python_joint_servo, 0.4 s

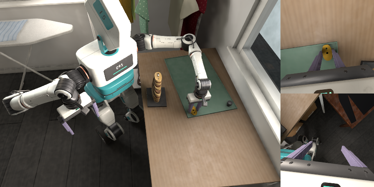R joints 153 66 -113 109 -55 115 -135, 320 -339 1092, 0 0 -100, 0 -100 0, 128. L joints 102 40 -110 78 -79 80 7, 547 265 826, 0 0 -100, -49 -87 0, 41. Torso joints 264. Base. Camera 807 -398 1866, -46 38 -80, 66 75 -2
right.servo_j([2.664, 1.156, -1.966, 1.894, -0.954, 2.013, -2.348])
right.gripper.move(0.128)
left.servo_j([1.773, 0.690, -1.913, 1.367, -1.373, 1.399, 0.117])
left.gripper.move(0.041)
torso.move(0.264)
base.move(0.000, 0.000, 0.000)

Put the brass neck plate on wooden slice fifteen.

right.servo_j([2.665, 1.157, -1.966, 1.895, -0.954, 2.014, -2.348])
left.servo_j([1.835, 0.705, -1.886, 1.394, -1.347, 1.471, 0.130])
left.gripper.move(0.028)
